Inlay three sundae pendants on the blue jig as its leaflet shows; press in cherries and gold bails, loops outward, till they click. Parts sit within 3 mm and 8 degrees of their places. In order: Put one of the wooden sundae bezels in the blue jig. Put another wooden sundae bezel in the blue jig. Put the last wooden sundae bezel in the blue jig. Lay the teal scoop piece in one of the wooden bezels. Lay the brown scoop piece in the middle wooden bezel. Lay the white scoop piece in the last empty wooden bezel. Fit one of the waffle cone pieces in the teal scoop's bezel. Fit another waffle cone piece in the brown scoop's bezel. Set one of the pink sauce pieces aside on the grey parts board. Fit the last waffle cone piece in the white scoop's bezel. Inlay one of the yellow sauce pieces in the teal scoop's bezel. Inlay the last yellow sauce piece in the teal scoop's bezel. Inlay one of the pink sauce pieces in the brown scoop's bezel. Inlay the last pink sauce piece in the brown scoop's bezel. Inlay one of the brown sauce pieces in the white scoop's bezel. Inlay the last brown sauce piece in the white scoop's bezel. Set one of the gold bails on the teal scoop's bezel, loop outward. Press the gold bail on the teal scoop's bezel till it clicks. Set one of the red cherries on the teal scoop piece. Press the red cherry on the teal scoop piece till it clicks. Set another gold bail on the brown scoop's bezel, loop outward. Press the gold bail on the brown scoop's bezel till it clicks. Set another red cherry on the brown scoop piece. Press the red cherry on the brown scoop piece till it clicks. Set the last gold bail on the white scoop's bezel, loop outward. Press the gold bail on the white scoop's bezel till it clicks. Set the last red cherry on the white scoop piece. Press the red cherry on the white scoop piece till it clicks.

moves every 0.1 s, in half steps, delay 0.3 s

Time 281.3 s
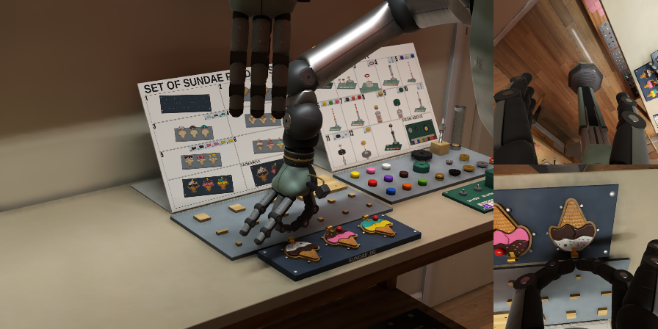C521 R526682632495600497422494438000t500491629i523602629m500506631r477602629e582575673 L506567489500600500504500600126t500576645i523426647m500426647r477426647e559486435

Rt500501499i500498502
R503500495t500501499i500498502r500497503
R510508486502500498500i500497503r500497503
R516516477503502495500i500499501r500497503
R513516482501502496500
R507512491r500499500
R502508498r500501499
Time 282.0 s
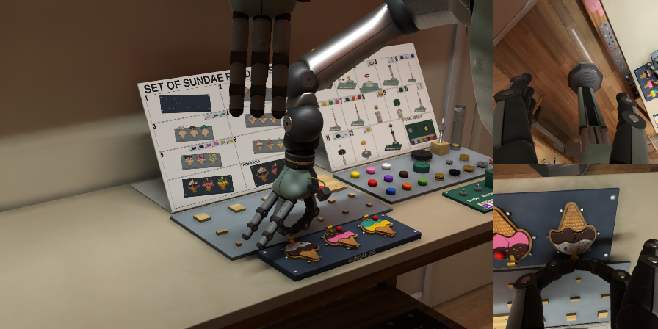C521 R527684630496600498421495438000t500491629i523599632m500505631r477599632e581576672 L506567489500600500504500600126t500576645i523426647m500426647r477426647e559486435

R502506500
R502506500
R502504498
R502506498
R502512498m500498499
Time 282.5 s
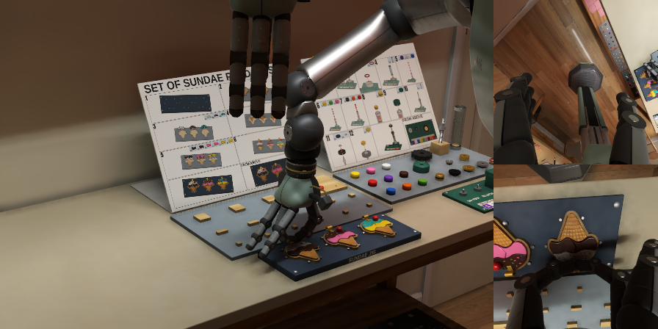C521 R528687629498600498421497439000t500491629i523599632m500505631r477596635e580579671 L506567489500600500504500600126t500576645i523426647m500426647r477426647e559486435

R502518498
R502524498
R502530498
R502536498
R504536499
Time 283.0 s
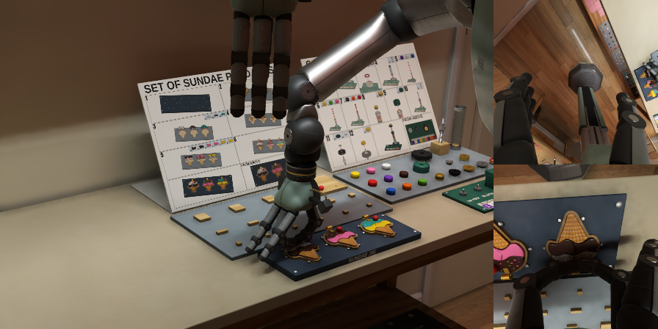C521 R528689629497600498421496439000t500491626i523599632m500505628r477596635e580580671 L506567489500600500504500600126t500576645i523426647m500426647r477426647e559486435

hold
hold
R504532499
R504530499
R504518499
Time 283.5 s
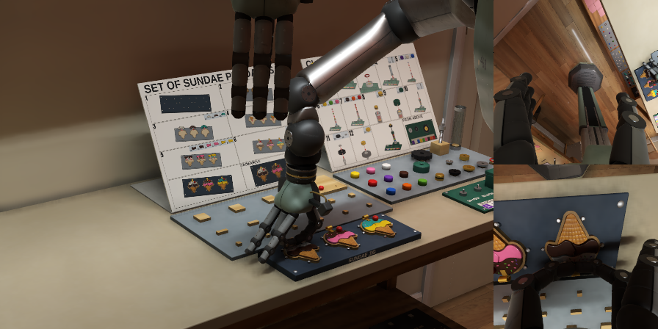C521 R528690629497600499421496439000t500490624i523599632m500505626r477596635e579580671 L506567488500600500504500600126t500576645i523426647m500426647r477426647e559486435

R504504499t500502504m500498504r500504497
R504492499t500500504m500501504
R504482499t500495503i500502498m500507503r500504497
R504476499t500492502i500503497m500510502r500504496
R504474497i500503497
R504476497i500504496m500505500r500503497
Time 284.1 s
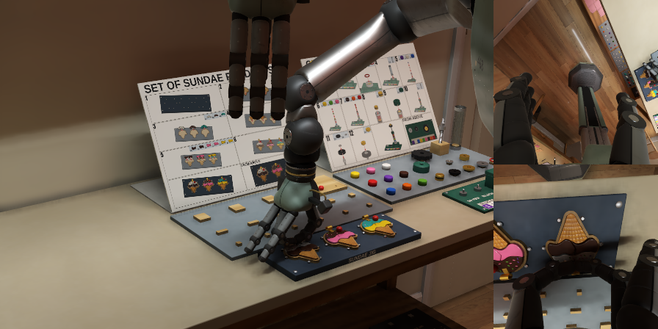C521 R528688629498600498421497439000t500490628i523600632m500506630r477599632e580579671 L505567489500600500504500600126t500576645i523426647m500426647r477426647e559486435

R502480500t500500501m500501500r500503498
R503482508t500499500i500503498m500502500
R505484519t500499500r500503497
R512490545i500503497
R520496570r500501499
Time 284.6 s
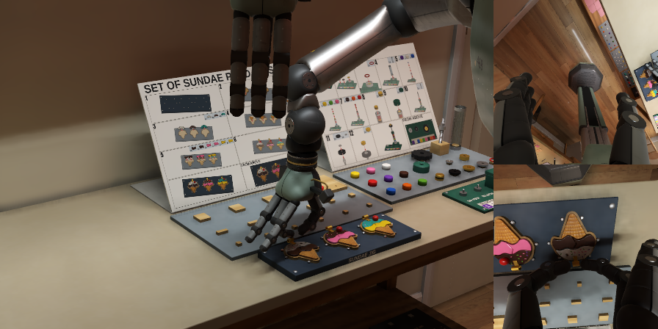C521 R528682629497600498421497439013t500484629i523600632m500515631r477601631e581576672 L506567489500600500504500600126t500576645i523426647m500426647r477426647e559486435

R528498595i500501499
R531498610
R531498620
R531500622
R533500620
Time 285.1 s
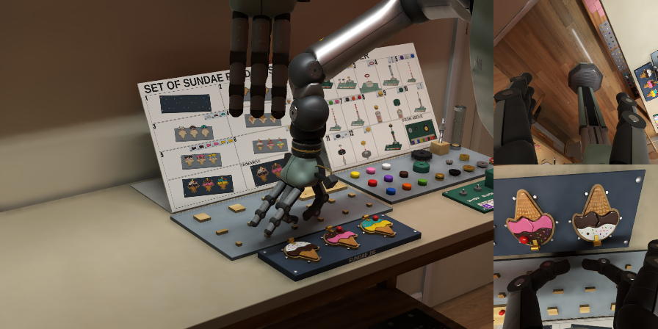C521 R532681647498600498421497439016t500483629i523603629m500516631r477603629e591567677 L506567489500600500504500600126t500576645i523426647m500426647r477426647e559486435

R533498618
R533498618502500500500
R531498619
R529498609
R524500593
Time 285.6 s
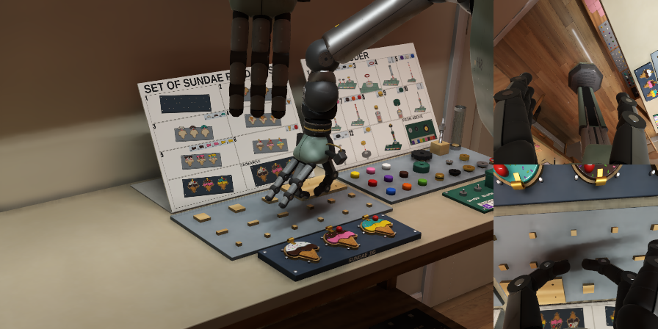C521 R540681681498600498421497439016t500483629i523603629m500516631r477603629e599559678 L506567489500600500504500600126t500576645i523426647m500426647r477426647e559486434

R517506564
R511510541
R507512517
R505510503
hold
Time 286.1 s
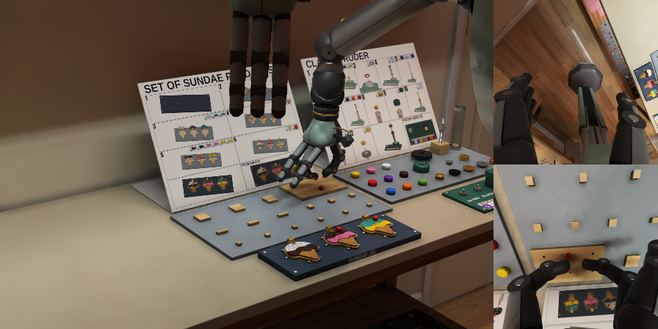C521 R546681705498600498421497439016t500483629i523603629m500516631r477603629e598560678 L506567489500600500504500600126t500576645i523426647m500426647r477426647e559486434

hold
hold
R502514498
R501528496500502500500
R501528496
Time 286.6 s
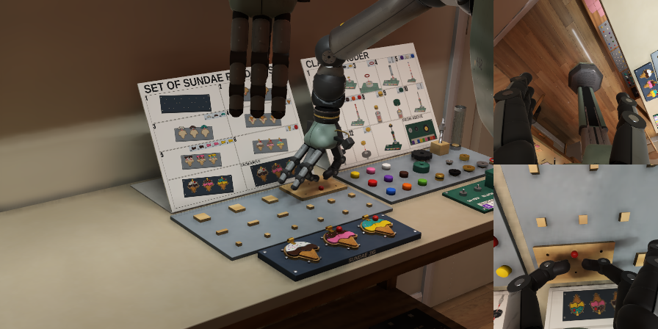C521 R547684707498600498421497439016t500483629i523603629m500516631r477603629e597562678 L506567489500600500504500600126t500576645i523426647m500426647r477426647e559486434

R502516500
R502510498
R504504497
R504500497
hold
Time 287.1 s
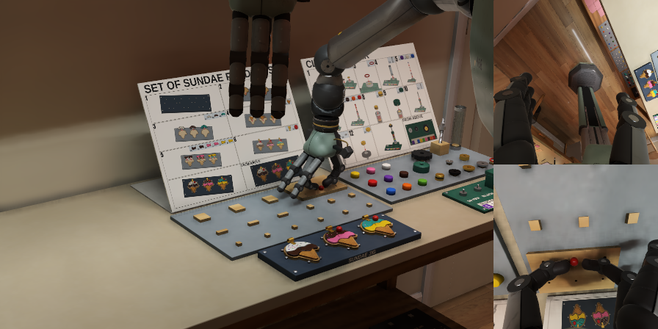C521 R547690707498600498421497439016t500483629i523603629m500516631r477603629e595567677 L506567489500600500504500600126t500576645i523426647m500426647r477426647e559486434

Rt500501501m500498500
Rt500505501m500495500
Rm500495500
Rt500504500m500495500
R500500498t500499500i500499501m500498499
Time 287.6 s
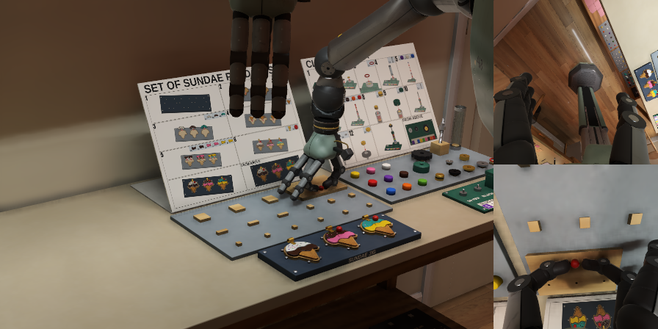C521 R547690707498600499421498439013t500484629i523603629m500514631r477603629e595567677 L506567489500600500504500600126t500576645i523426647m500426647r477426647e559486434

Rt500499499i500497503m500498498r500497502
Ri500496504r500496504
Rm500499499r500496504
Ri500499501r500497503
Rr500499501
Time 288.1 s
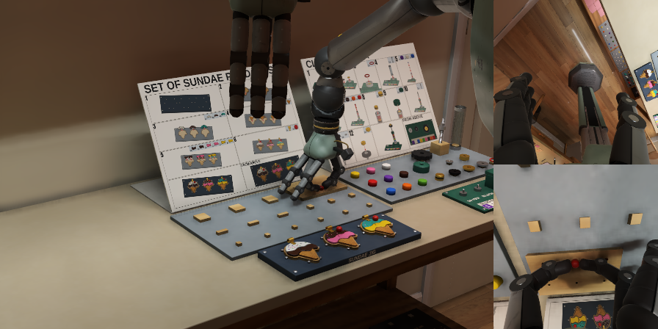C521 R547690707498600498421498439009t500485629i523602630m500512631r477601630e595567677 L506567489500600500504500600126t500576645i523426647m500426647r477426647e559486435

hold
R502498498
R502494498
R502488498
R502480498
R502474498
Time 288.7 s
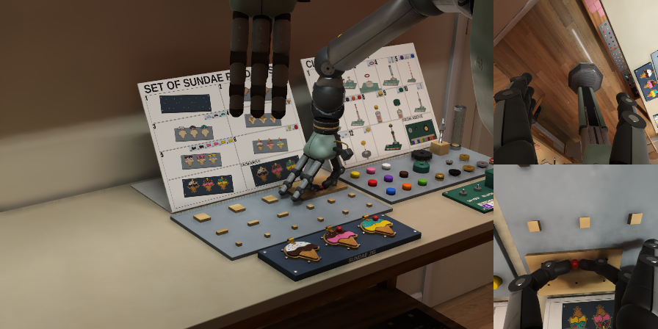C521 R547690707498600498421498439010t500485628i523599632m500512630r477599633e595566677 L506567489500600500504500600126t500576645i523426647m500426647r477426647e559486434

R502472500t500501500
R502476498
R502484500
hold
hold
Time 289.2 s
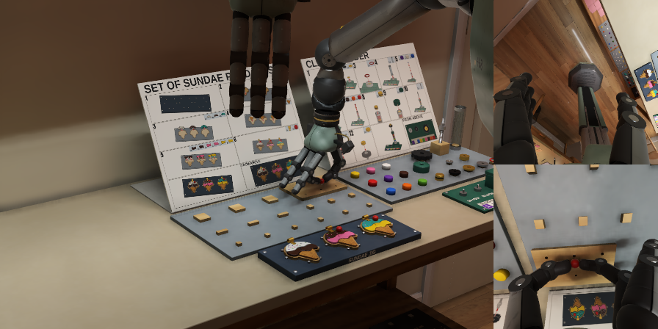C521 R547685707498600498421498439010t500485629i523599632m500512630r477599633e597563678 L506567489500600500504500600126t500576645i523426647m500426647r477426647e559486434

hold
R501492496
R501486496
R500482488
R498484474
R491490449
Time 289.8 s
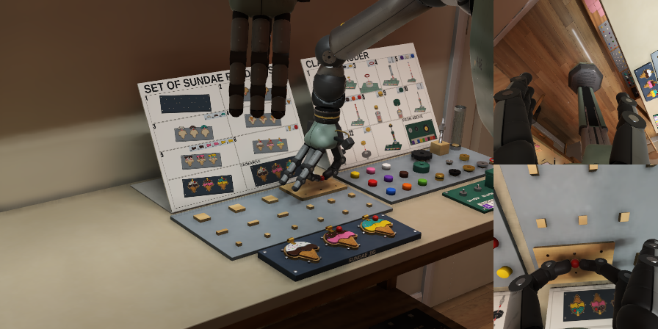C521 R547683707498600498421497439010t500485629i523599632m500512630r477599633e598561678 L506567489500600500504500600126t500576645i523426647m500426647r477426647e559486434

R485496425
R481498402502500500500
R476498384
R475498378500500498500
R474498375500500498500
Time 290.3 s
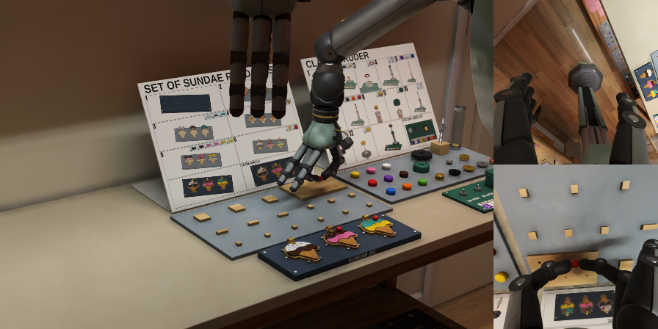C521 R545681697498600498421497439010t500485629i523599632m500512630r477599633e599559678 L506567489500600500504500600126t500576645i523426647m500426647r477426647e559486434

R475498377
R475498380e464530494
R475498380
R473496381500500500500
R482502396502500498500
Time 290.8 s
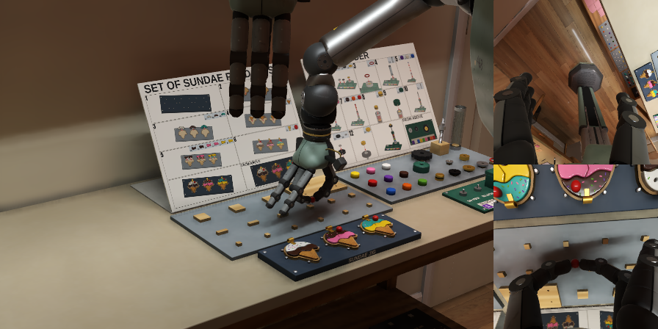C521 R537681661499600499420499439010t500485629i523599632m500512630r477599633e594564677 L506567489500600500504500600126t500576645i523426647m500426647r477426647e559486435

R481504414
R487510439
R494516466
R499516484
R501512496
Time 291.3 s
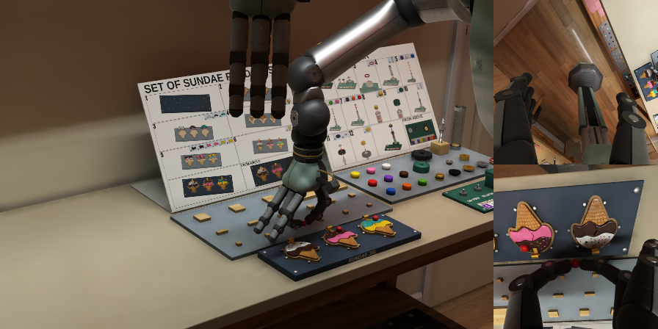C521 R531682633500600500420500439010t500485629i523599632m500512630r477599633e582575673 L506567489500600500504500600126t500576645i523426647m500426647r477426647e559486435

R502506500
hold
hold
R503500495
R505504493
